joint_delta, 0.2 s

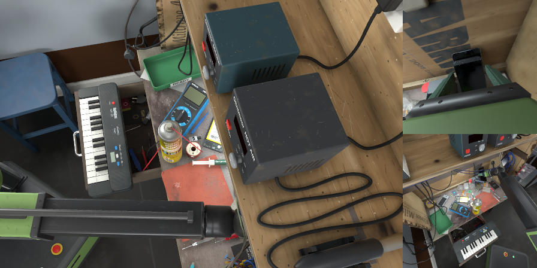R joints -30 326 18 -41 -23, 923 566 94, 55 55 -62, 71 -71 0, 86. Torso joints 514. Camera 711 268 1024, -16 35 -92, 86 52 5

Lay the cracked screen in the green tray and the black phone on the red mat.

R499500493502509496
